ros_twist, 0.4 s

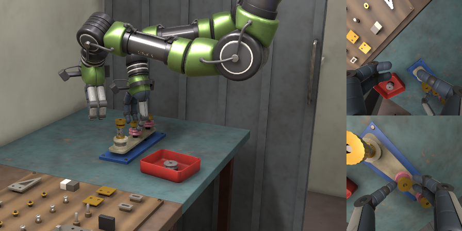R 566 -28 77, 14 -11 -98, 77 -62 18, 33, tips 0 -24 144, 12 26 146, -12 25 146. L 578 182 154, 0 0 -100, 67 -74 0, 46, tips 0 32 130, 12 -31 131, -12 -31 131. Base. Camera -99 1277 560, 37 -88 -30, -92 -39 2

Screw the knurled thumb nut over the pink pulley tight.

right_twist: {linear: {x: -0.001, y: -0.007, z: -0.001}, angular: {x: 0.00, y: -0.01, z: 2.23}}
right_gripper: {position: 0.037}
right_thumb: {thumb_x: 0.000, thumb_y: -0.005, thumb_z: 0.002}
right_index: {index_x: 0.000, index_y: 0.000, index_z: 0.000}
right_middle: {middle_x: 0.000, middle_y: 0.000, middle_z: 0.000}
left_twist: {linear: {x: 0.000, y: 0.000, z: 0.000}, angular: {x: 0.00, y: 0.00, z: 0.00}}
left_gripper: {position: 0.046}
left_thumb: {thumb_x: 0.000, thumb_y: 0.000, thumb_z: 0.000}
left_index: {index_x: 0.000, index_y: 0.000, index_z: 0.000}
left_middle: {middle_x: 0.000, middle_y: 0.000, middle_z: 0.000}
cmd_vel: {linear: {x: 0.000, y: 0.000}, angular: {z: 0.000}}
